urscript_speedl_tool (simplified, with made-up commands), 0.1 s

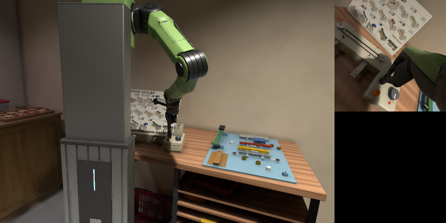R 22 305 1067, 0 100 2, 7 -2 100, 0, tips 13 38 123, 17 50 123, 7 43 70, -10 41 62. Base. Camera 1235, 1 20 98, 100 -4 0

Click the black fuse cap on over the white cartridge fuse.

speedl(in_tool([0.034, 0.084, -0.168, -0.14, 0.06, -0.07]), a=5)
rq_move(255)
set_thumb([0.000, 0.000, 0.000])
set_index([0.000, 0.000, 0.000])
set_middle([0.000, 0.000, 0.000])
set_ring([0.000, 0.000, 0.000])
set_base([0.000, 0.000, 0.00])
